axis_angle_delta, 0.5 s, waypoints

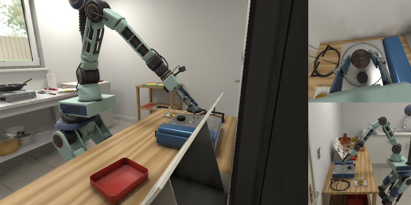R 651 -2 146, 68 6 -73, 9 -100 0, 68. Base. Camera 753 -789 354, -35 91 -24, 93 36 -2

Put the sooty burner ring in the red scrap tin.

position: -6.9 -18.5 1.6; rotation: 0.00 0.07 -1.00 26.7; gripper: 6.0
base: 0.0 0.0 0.0
